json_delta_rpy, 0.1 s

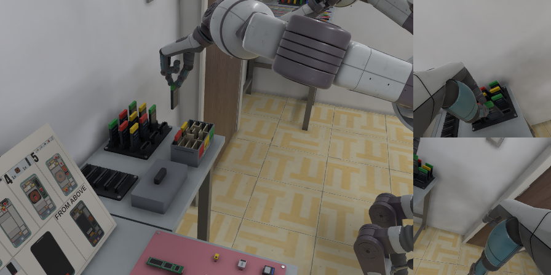R 601 -5 240, 0 0 -100, 100 0 0, 119, tips 21 -14 152, 30 130 154, 6 130 155. L 804 373 201, 10 4 -99, -91 -40 -10, 0, tips 21 -46 153, 24 -70 155, 9 -55 79. Base. Camera 84 1313 738, 45 -72 -53, -83 -55 4

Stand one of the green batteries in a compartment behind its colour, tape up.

{"left": {"position": {"x": -17.0, "y": -2.4, "z": -2.8}, "rotation": {"roll": 0.0, "pitch": -0.4, "yaw": 0.0}}}
